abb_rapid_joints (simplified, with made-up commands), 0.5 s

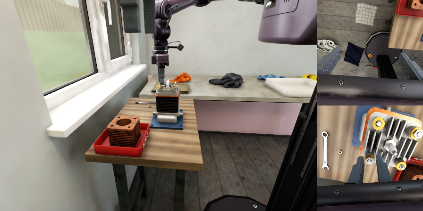R joints 99 48 -113 104 -72 1 126, 464 -229 191, 0 0 -100, -32 95 0, 22. L joints 144 45 -129 115 -78 33 151, 434 227 399, 0 0 -100, 0 -100 0, 110. Torso joints 838. Base. Camera 369 512 383, 14 -91 -40, -99 -14 -2
T_ROB_R: MoveAbsJ [98.7,48.1,-113.4,103.8,-72.3,1.4,126.4], v10, fine, tool0;
T_ROB_R: g_MoveTo 22.1;
T_ROB_L: MoveAbsJ [143.6,44.8,-128.7,114.6,-78.0,33.0,150.6], v10, fine, tool0;
T_ROB_L: g_MoveTo 110.0;
Set_torso [837.6];
Set_base [0.0,0.0,0.0];

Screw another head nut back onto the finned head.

T_ROB_R: MoveAbsJ [104.9,48.3,-118.5,101.5,-71.1,6.0,110.1], v80, fine, tool0;
T_ROB_L: MoveAbsJ [143.4,44.7,-128.7,114.5,-77.9,33.0,150.6], v10, fine, tool0;
Set_base [0.0,-0.1,0.0];
